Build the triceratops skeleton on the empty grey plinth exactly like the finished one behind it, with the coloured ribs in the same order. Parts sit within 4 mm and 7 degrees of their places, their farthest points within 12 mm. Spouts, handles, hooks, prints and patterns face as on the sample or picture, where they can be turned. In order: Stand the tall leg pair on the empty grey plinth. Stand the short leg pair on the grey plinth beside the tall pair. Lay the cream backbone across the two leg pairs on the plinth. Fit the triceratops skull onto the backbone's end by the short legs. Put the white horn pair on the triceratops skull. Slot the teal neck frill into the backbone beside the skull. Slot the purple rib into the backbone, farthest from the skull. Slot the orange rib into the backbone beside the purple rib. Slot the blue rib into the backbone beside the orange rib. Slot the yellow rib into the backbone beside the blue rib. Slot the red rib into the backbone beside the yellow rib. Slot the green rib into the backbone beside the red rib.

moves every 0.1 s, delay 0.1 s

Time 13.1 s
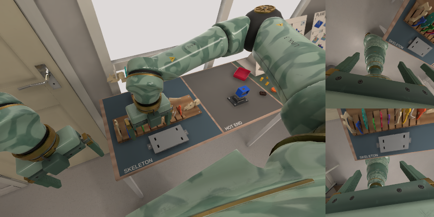C552 R491608311500600499588500547110e557540339 L447604279518598495575490565110e378546240 E472552

L530499488488473480500e495510487
L533495488485469478500e495511486
L535490490481466476500e495512484
L535486492477463475500e495511483
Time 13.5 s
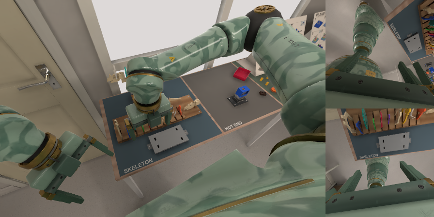C552 R491608311500600499588500547110e557540339 L460603274547588491539488591110e376550236 E472552

L533481496472460474500e495510482
L530477500467458473500e494510480
L525475505463457471500e495511478
L518475509459457471500e496512477
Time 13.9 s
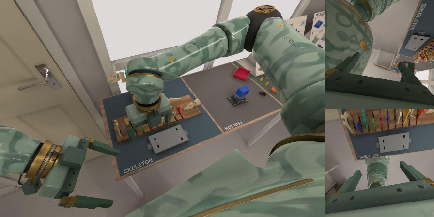C552 R491608311500600499588500547110e557540339 L473595274579561497484525595110e374554229 E472552

L511477513454457470500e496511476
L503481516451458470500e497510475
L495487518449460470500e498510475
L489494518449462469500e498509475
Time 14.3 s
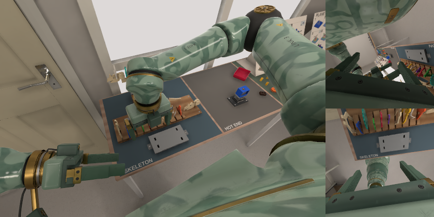C552 R491608311500600499588500547110e557540339 L476587279593530522464585538110e372558220 E472552

L483502518449463469500e499508476
L478509516450465470500
L475516513452466471500
L474522509455468472500
